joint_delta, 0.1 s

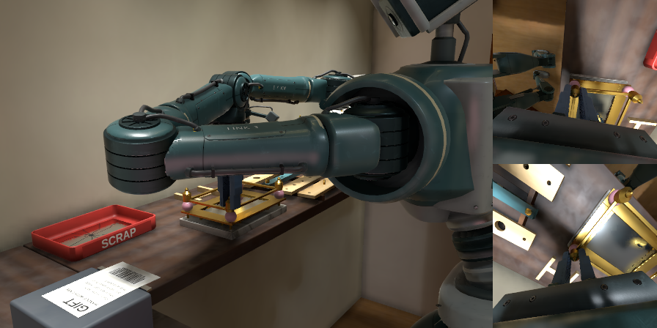R joints 94 9 -85 82 -87 96 22, 465 19 923, 0 0 -100, -77 64 0, 16. L joints 89 54 -77 128 97 -100 -20, 346 189 923, 1 0 -100, 100 -9 1, 17. Torso joints 301. Base. Camera -194 821 1191, 60 -76 -23, -79 -62 -2

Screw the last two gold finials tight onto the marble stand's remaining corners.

R505502495504503499772493 L489495515501496487233493 B500500500
